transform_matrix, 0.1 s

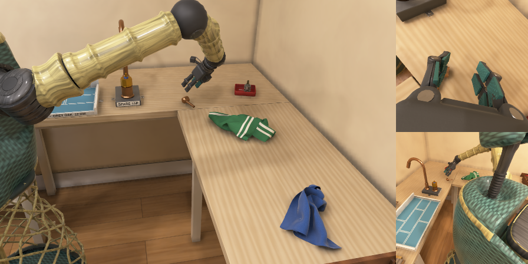R 874 -365 947, 21 61 -77, 95 -33 0, 60. Base. Camera -522 -1013 1604, 79 34 -52, 41 -91 3
matrix: 0.248 0.945 0.212 0.874 0.726 -0.326 0.605 -0.365 0.641 0.003 -0.767 0.947; gripper: 0.060
base: 0.000 0.000 0.000

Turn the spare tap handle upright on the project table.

matrix: 0.276 0.941 0.196 0.867 0.759 -0.339 0.557 -0.368 0.590 -0.005 -0.807 0.945; gripper: 0.057
